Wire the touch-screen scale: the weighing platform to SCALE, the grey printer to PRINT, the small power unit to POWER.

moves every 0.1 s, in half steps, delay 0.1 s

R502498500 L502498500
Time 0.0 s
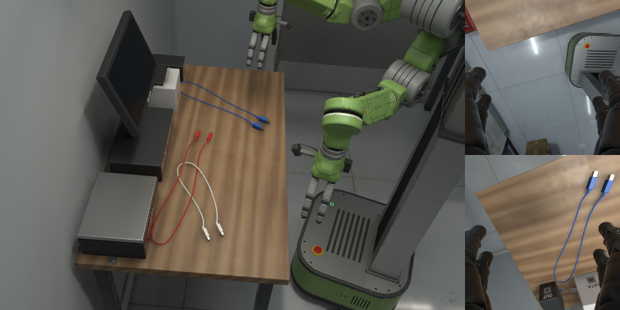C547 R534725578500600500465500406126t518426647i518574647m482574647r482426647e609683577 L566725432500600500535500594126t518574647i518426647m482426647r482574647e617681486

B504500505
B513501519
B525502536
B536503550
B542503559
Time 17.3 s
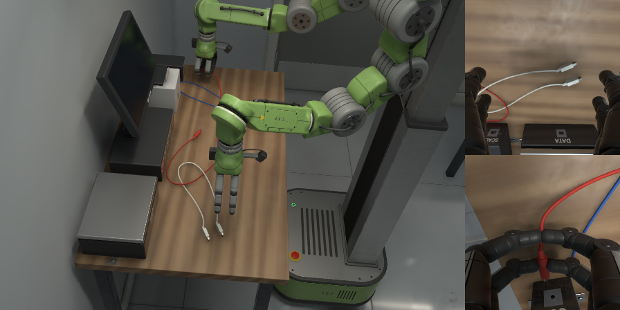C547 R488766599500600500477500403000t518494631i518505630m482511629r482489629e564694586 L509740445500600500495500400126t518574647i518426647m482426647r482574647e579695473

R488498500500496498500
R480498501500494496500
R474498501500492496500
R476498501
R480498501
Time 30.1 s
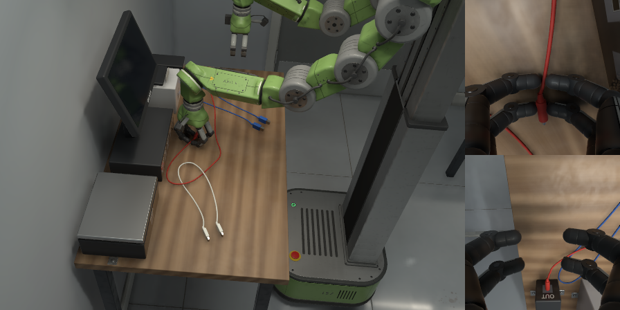C547 R516741600500600500495500400042t518471631i518529631m482529630r482471631e590693583 L482773518500600500411500546003t518510631i518491631m482487631r482513631e554696495

Lt500496500i500505500
Lt500496500i500505500
Lt500495499i500506499
Lt500498498i500504498m500503499r500497499
Lt500496496i500507495m500506497r500494497
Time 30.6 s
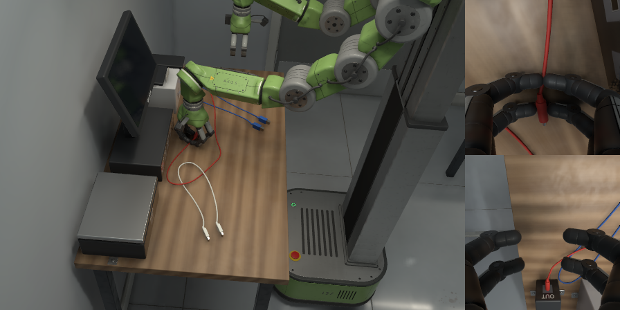C547 R516741600500600500495500400042t518471631i518529631m482529630r482471631e590693583 L482772518500600500411500546000t518508632i518493632m482486631r482513631e554696495

Lt500493495i500510493m500509496r500491496
L502496500t500493495i500510493m500509495r500491495
L502488498i500510494
L504478498m500508496r500492496
L506470498
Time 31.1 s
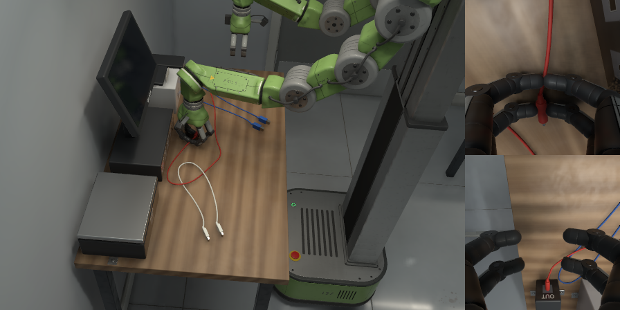C547 R516741600500600500495500400042t518471631i518529631m482529630r482471631e590693583 L482771518500600500411500546000t519508631i518494631m482488630r482511630e555696495

L512458498
L518452499
L516458499
L512468498
L508482498
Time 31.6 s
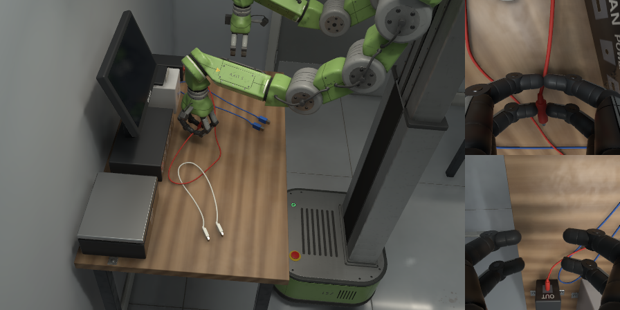C547 R516741600500600500495500400042t518471631i518529631m482529630r482471631e590693583 L485760518499600500411499546000t519508631i518494631m482488630r482511630e559697494

hold
hold
L500480494500482498500t500492495i500512493m500510495r500490495
L498462490500462500500t500487491i500519487m500517490r500483490
L498468490500440500500t500484488i500523482m500522485r500479485
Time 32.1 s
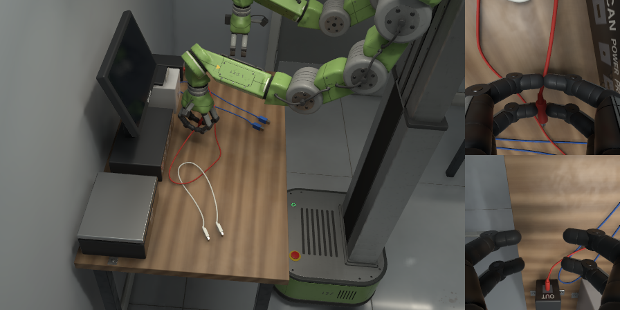C547 R516741600500600500495500400042t518471631i518529631m482529630r482471631e590693583 L485756517500600500407500537000t519507631i518494631m482488630r482511630e559696494

L500484494500422500500
L502494498500414500500r500479486
L502498500500412500500m500521486
L500498500502412500500
L502498500502414500500
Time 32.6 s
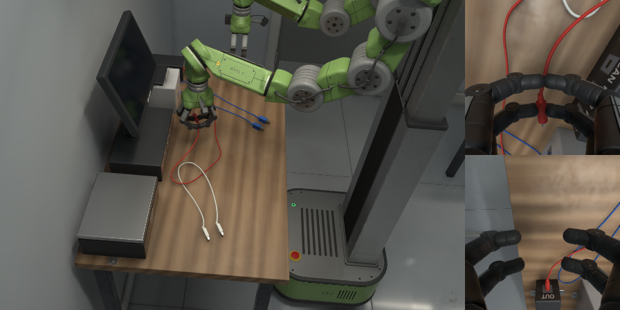C547 R516741600500600500495500400042t518471631i518529631m482529630r482471631e590693583 L485753516500600500407500463000t519507631i518495631m482489629r482510629e559694493

L502498498500414500500
L502504498500412500500
L502524496500416500500
L500544494500422500500
L498554492502446500500
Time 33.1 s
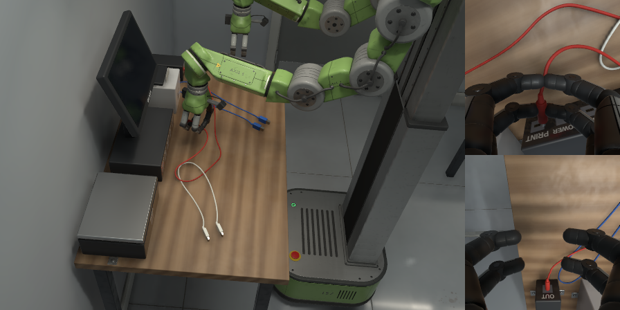C547 R516741600500600500495500400042t518471631i518529631m482529630r482471631e590693583 L485757516500600500463500407000t519507631i518495631m482489629r482510629e559693493

L498552492502472500500
L500532494500488502500
L502508498
hold
L504498498
